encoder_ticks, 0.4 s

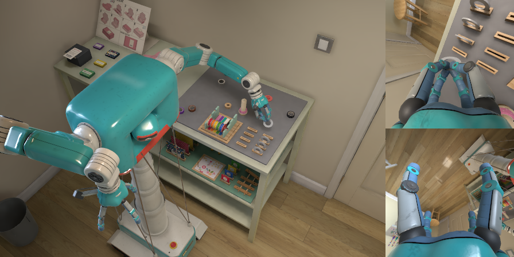R joints 5 146 7 108 -33 83 107, 317 -385 509, 0 0 -100, 0 100 0, 126, tips 0 -73 123, 72 0 123, 0 72 123, -72 0 123. L joints -12 62 1 103 -114 49 -109, 408 515 116, 57 -15 -81, -38 -92 -10, 3, tips 0 8 122, 8 0 123, 0 -8 123, -7 0 123. Torso joints 592. Base. Camera 808 -674 1443, -38 53 -75, 83 55 -3
2102,3712,2124,3273,1673,2995,3261,126,0,-73,123,72,0,123,0,72,123,-72,0,123,1910,2758,2061,3224,755,2611,810,3,0,8,122,8,0,123,0,-8,123,-7,0,123,592,0,0,2048

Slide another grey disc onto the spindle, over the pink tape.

2102,3712,2124,3274,1673,2995,3261,126,0,-73,123,72,0,123,0,72,123,-72,0,123,1795,2713,2179,3236,867,2537,830,0,0,-2,117,-9,0,113,0,7,113,9,0,112,592,0,0,2048
